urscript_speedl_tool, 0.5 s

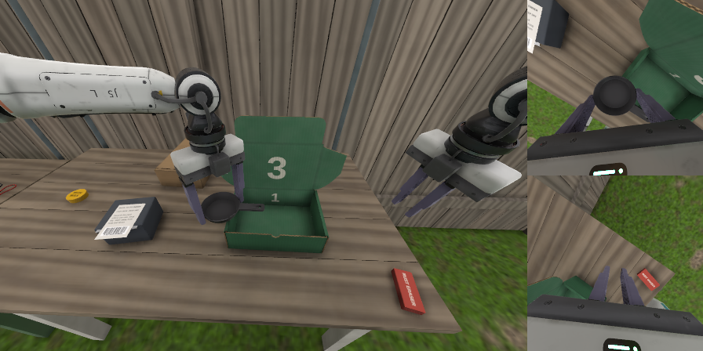R 333 311 278, 1 98 18, 39 16 -91, 26. L -103 327 288, 0 100 -2, 75 2 66, 95. Base. Camera 473, 0 62 78, 100 0 0

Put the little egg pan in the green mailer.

speedl(in_tool([0.000, 0.000, 0.000, 0.00, 0.00, 0.00]), a=5) # right
rq_move(203) # right
speedl(in_tool([-0.047, 0.136, 0.002, 0.01, 0.00, -0.02]), a=5) # left
rq_move(103) # left
set_base([0.000, 0.000, 0.000])
